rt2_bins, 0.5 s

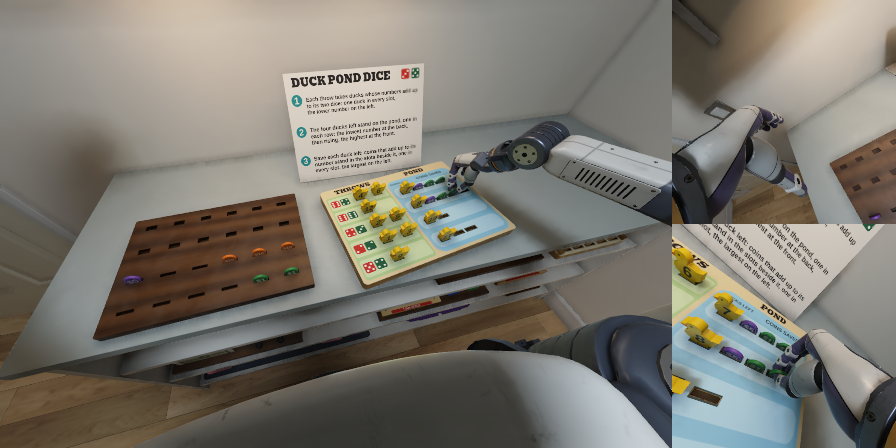R 506 -472 850, 1 0 -100, 100 4 1, 1, tips 15 37 124, 24 52 126, 7 54 125, -10 43 56, -22 42 51. L 607 380 1218, 0 0 -100, -100 0 0, 96, tips 15 12 123, 21 -106 124, 4 -106 125, -13 -107 122, -28 -104 102. Base. Head -15 51. Camera 123 -19 1286, 61 -16 -78, -25 -97 0

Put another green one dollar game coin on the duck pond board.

0 128 128 122 128 128 128 255 128 128 128 128 128 128 128 128 128 128 128 128 128 128 128 128 128 128 128 128 128 0 128 128 128 128 128 128 128 128 128 128 128 128 128 128 128 128 128 128 128 128
